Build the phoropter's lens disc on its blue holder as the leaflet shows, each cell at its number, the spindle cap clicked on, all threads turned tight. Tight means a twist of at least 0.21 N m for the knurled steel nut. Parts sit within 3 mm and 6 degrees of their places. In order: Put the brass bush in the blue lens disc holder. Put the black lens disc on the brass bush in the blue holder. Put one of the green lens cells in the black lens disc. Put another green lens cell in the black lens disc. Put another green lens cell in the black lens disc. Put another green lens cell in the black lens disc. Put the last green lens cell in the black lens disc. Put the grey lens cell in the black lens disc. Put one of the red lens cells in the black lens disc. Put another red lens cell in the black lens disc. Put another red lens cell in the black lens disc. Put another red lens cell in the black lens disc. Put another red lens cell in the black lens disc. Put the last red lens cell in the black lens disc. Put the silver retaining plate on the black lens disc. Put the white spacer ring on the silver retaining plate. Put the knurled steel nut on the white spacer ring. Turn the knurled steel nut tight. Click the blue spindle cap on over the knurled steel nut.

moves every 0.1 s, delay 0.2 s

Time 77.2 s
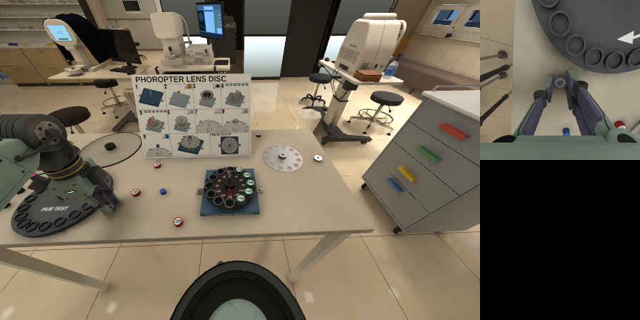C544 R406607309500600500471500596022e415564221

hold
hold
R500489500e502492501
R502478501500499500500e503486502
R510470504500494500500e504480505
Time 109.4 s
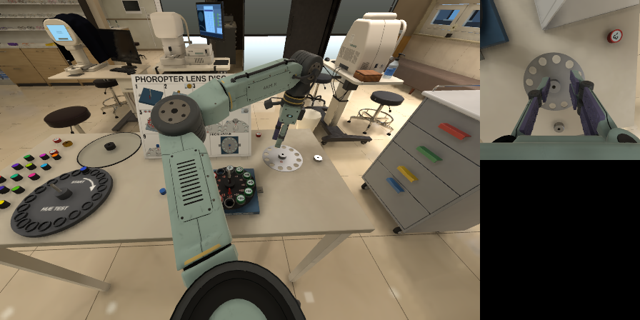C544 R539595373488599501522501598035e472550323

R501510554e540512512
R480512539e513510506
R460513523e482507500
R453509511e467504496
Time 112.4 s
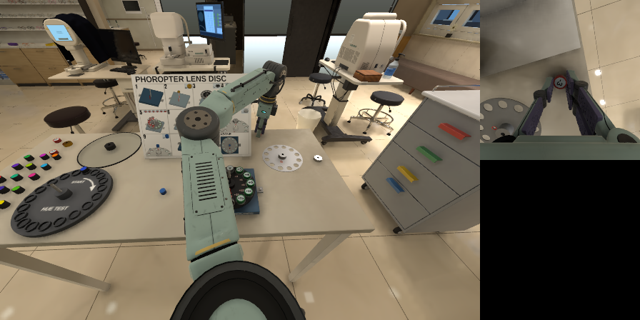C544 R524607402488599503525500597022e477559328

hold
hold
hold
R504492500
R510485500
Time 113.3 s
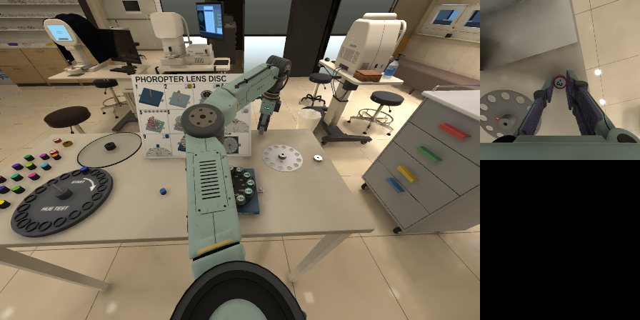C544 R528603402489599503525500597022e482558329

R516485459500498500500
R500486451500495499500e467485488
R489486449499491499500e461483483
R484486448498488500500e464484482
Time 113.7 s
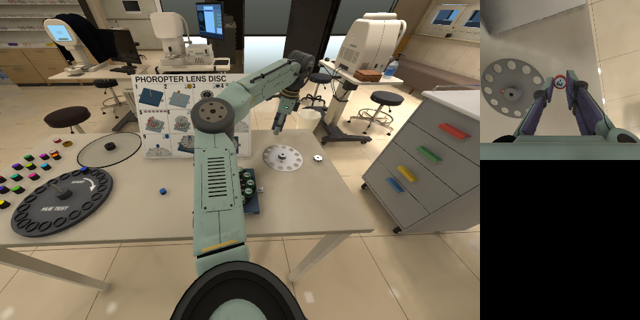C544 R542598391488599504524499597022e485553328

R481488449498487500500e464486480
R477489452499487500500e464487478
R470490454499486500500e462488474
R465491457498485500500e461490471
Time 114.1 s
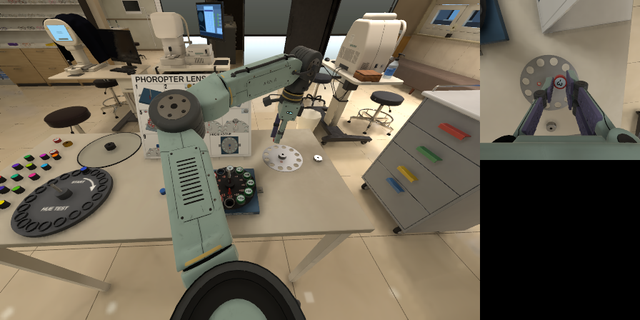C544 R536592370488599502509499600022e468546320

R459493463498485499500e460493468
R455495470498486500500e460496466
R451498476499486500500e462499465
R447499480499486500500e463501462
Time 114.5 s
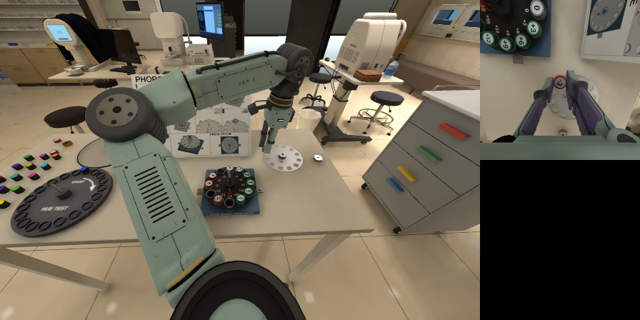C544 R522588352488599500488499599022e451542308

R447500482499487500500e466504462
R448502483499489500500e469507462
R455509486499492500500e474510467
R467516490499495501500
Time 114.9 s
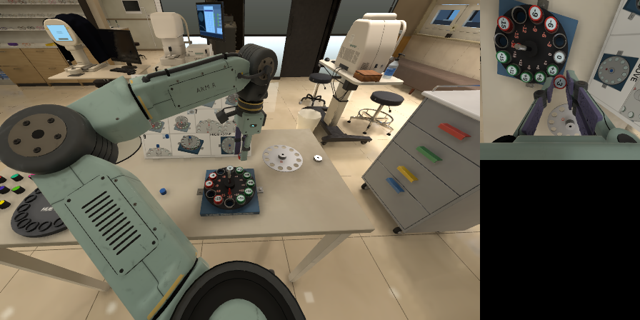C544 R501588343489599497469499595022e435543292

R481518495
R491515498
R497510500
R500507500
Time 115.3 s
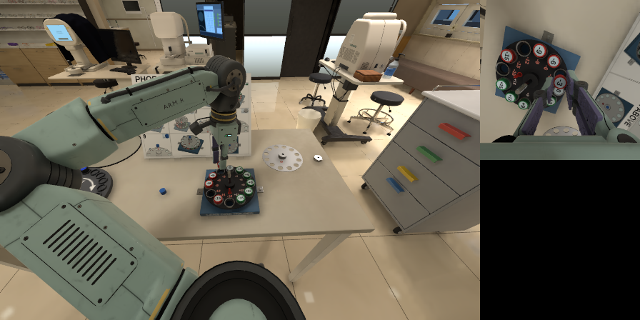C544 R486593338489599495462500592022e427547282

R500504500
R500502500
hold
hold
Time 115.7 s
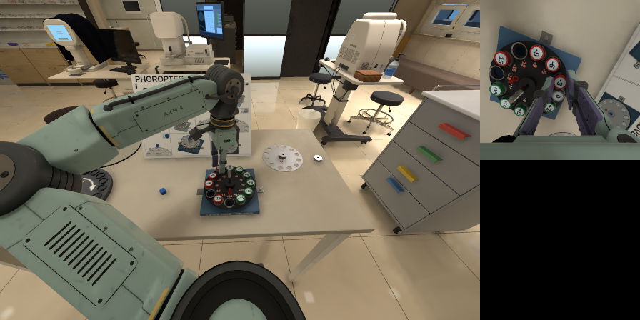C544 R485596338488599495462500592022e426549282

hold
R500502500
R500504500
R500504500
R500503500
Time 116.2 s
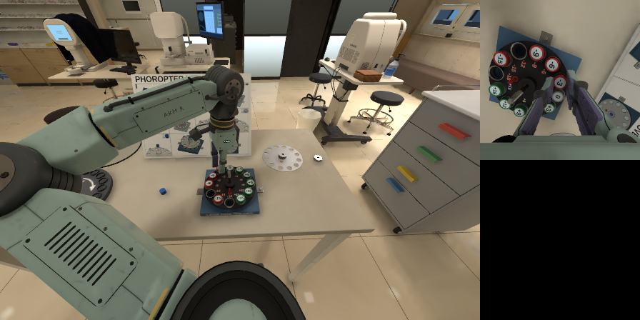C544 R485597338488599495462500592022e426549282

R500502500
R500502500
hold
hold
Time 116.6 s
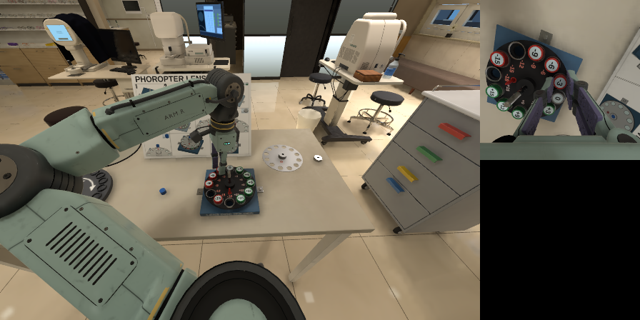C544 R485598338488599495462500592022e425550282

hold
R500500500500499500513
hold
hold
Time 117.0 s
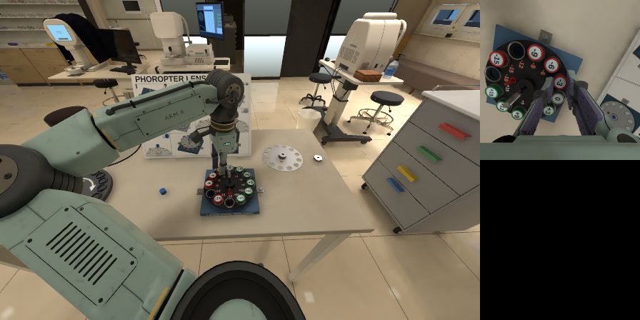C544 R485599338488599495462500592022e425550282

hold
hold
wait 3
R500495500
R499490500500499499500e501494497
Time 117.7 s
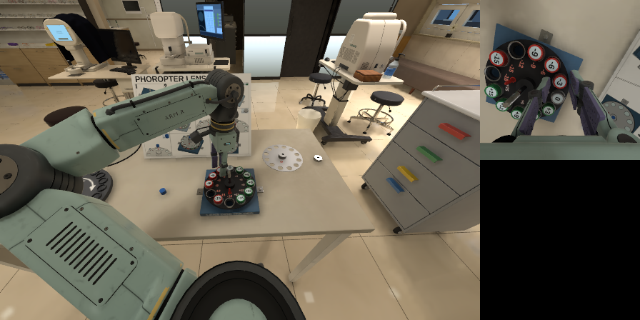C544 R485599338488599495461500592035e425550282

R494487502501492498500e499492491
R487488503502483497500
R481490504502472497500
R477494505502464497500e496492481
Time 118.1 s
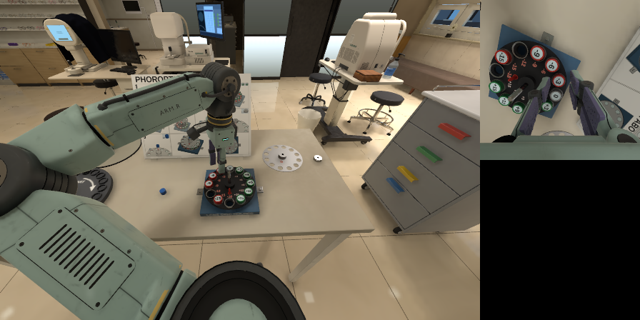C544 R484595339491599495454500589035e425548280

R476496505503459498500e497489478
R475496505503456498500e495497481
R475497506503454499500e493504485
R476498506503454499500e495499484
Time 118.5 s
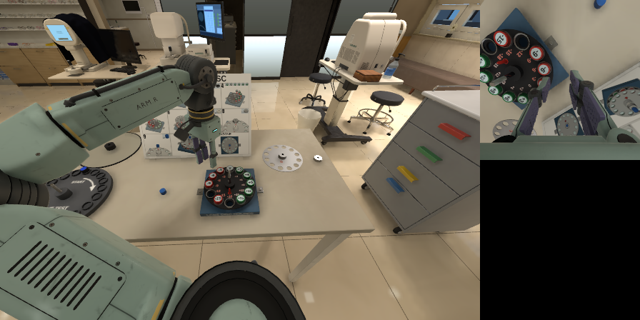C544 R474592341497600496414500552035e423545272

R477498505503455500500e495502487
R476498504502454501500e496502490
R476500506501453501500e497502493
R477499506500455500500e497504496
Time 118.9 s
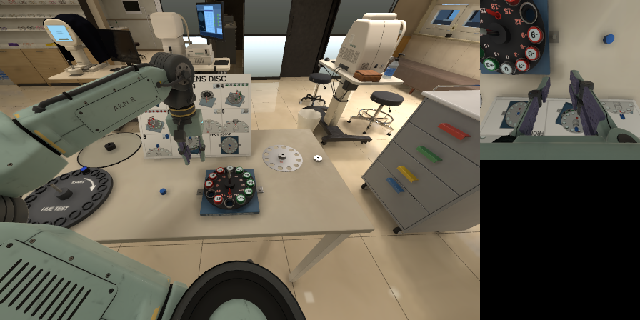C544 R464591343500600499401500486035e421546266

R480499504500461500500
R484500503500466501500
R490500502500475501500
R494500502500484500500e500500499
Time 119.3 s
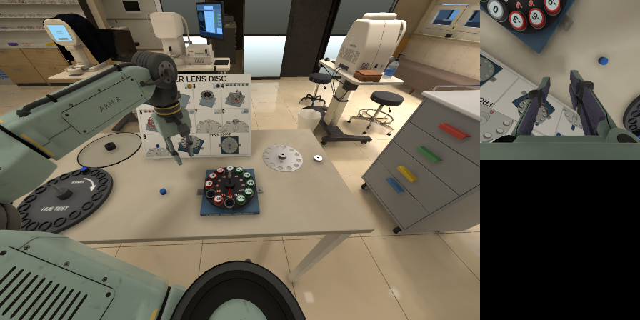C544 R454591345500600500428500431035e420547264

R497500501501492500500e498504500
hold
hold
R500500500
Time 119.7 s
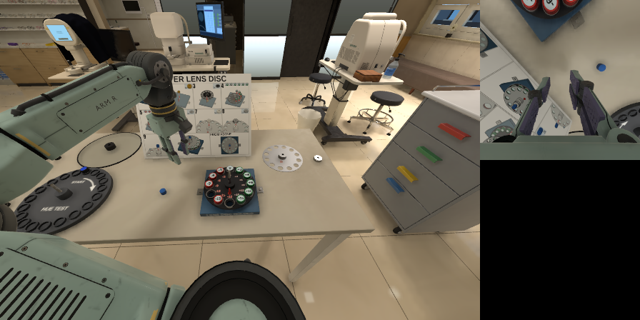C544 R452591346500600500444500417035e420546263

hold
Re498508504
Re496514506
hold
hold
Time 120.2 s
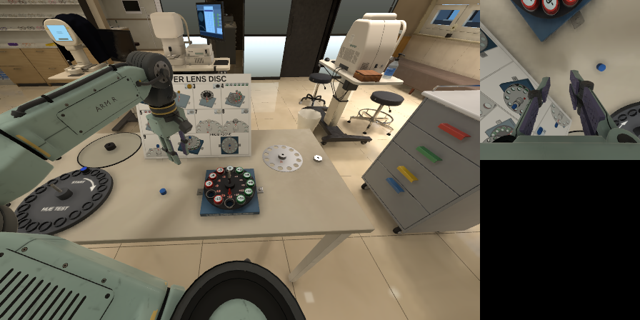C544 R452591346500600500444500417035e420547263

hold
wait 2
B500503500
B501507500
B502511500
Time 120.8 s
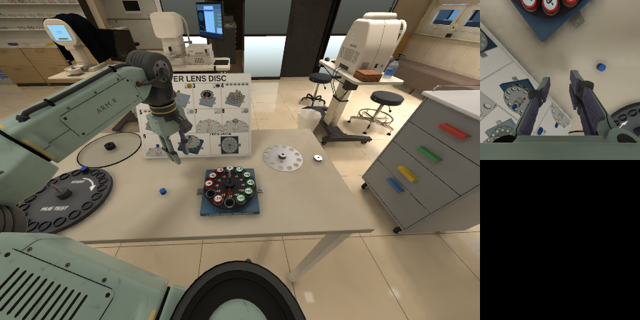C544 R452590346500600500444500417035e419550264

B503515500
B504519500
B504523501
B504526501
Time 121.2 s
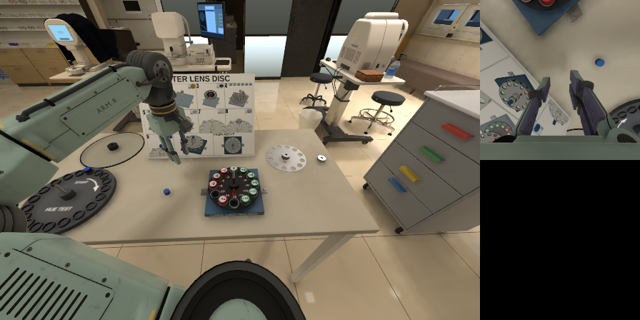C544 R452590346500600500444500417035e419549264

B505529500
B506532500
B506535501
B507537501
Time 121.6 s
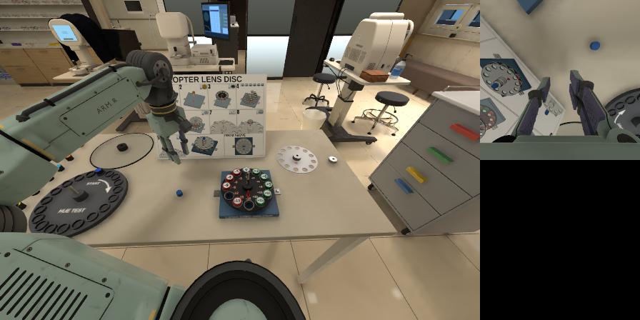C544 R452590346500600500444500417035e419550264

B507540500
B507541500
B507543501
B508545501
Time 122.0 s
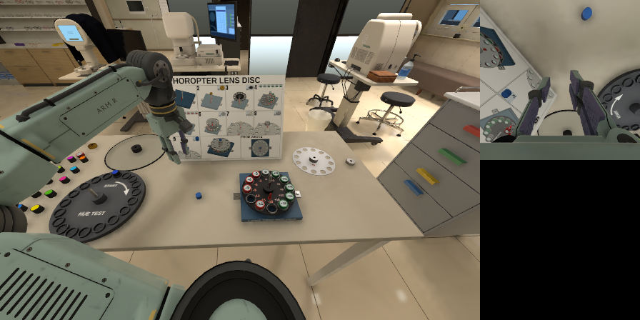C544 R452590346500600500444500417035e417550265

B508545501
B508545501
B508545501
B508545500
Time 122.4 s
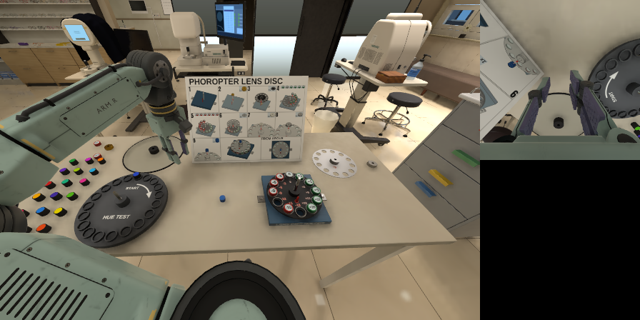C544 R452590346500600500444500417035e419550264

B508544500
B508543501
B507541501
B507539501
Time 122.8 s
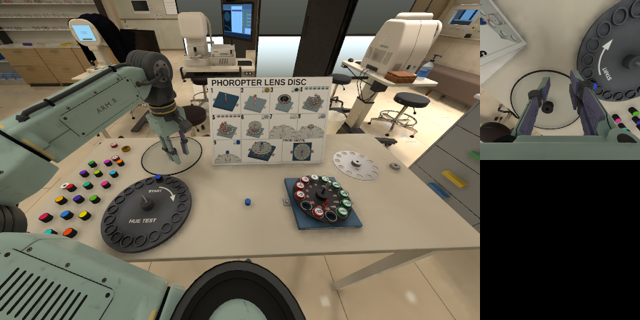C544 R452590346500600500444500417035e419550264

B506536500
B506534500
B506531500
B505527501
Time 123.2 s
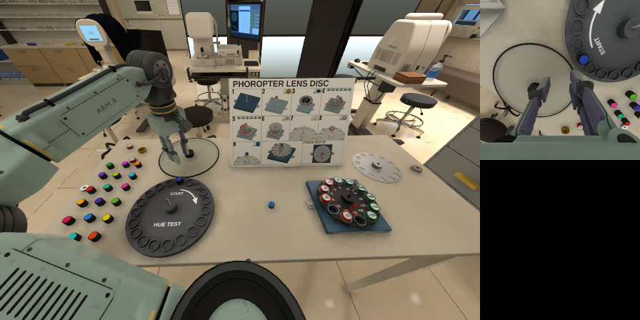C544 R452590346500600500444500417035e419550264

B504524501
B504520500
B503517500
B502513500
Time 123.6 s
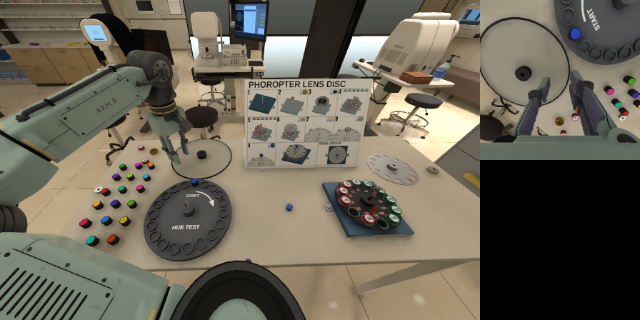C544 R452590346500600500444500417035e419550264

B501509500
hold
hold
hold
